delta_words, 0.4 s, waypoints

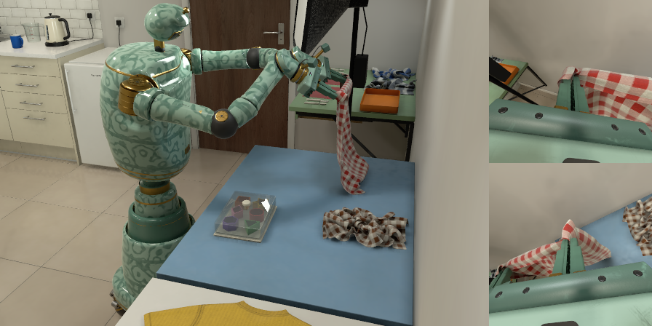R 288 477 1537, 85 53 -2, -28 41 -87, 2. L 359 483 1749, 88 43 21, -2 47 -88, 3. Base. Camera 1638, -1 43 90, 100 2 0

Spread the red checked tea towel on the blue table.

R left 36 down 26 away 7 tipaway 1 ccw 3 tipleft 6 open 1 L left 36 down 26 away 7 tipnear 1 ccw 5 tipleft 4 open 1
